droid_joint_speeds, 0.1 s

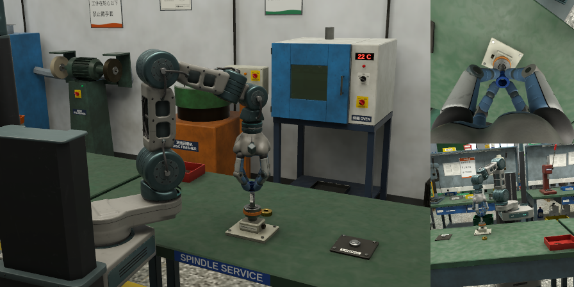R joints 41 4 -6 123 -1 63 -108, 381 -306 158, 0 1 -100, 46 89 1, 23, tips 0 -20 158, 21 0 157, 0 22 158, -21 0 157. Torso joints 559. Base. Camera -1013 -762 678, 89 37 -26, 37 -93 -2

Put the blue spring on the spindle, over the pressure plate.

[0.03, 0.00, 0.08, 0.11, 0.00, -0.19, -0.03, 0.95, 0.000, 0.000, 0.000, 0.000, 0.000, 0.000, 0.000, 0.000, 0.000, 0.000, 0.000, 0.000, 0.000, 0.000, 0.000, 0.00]
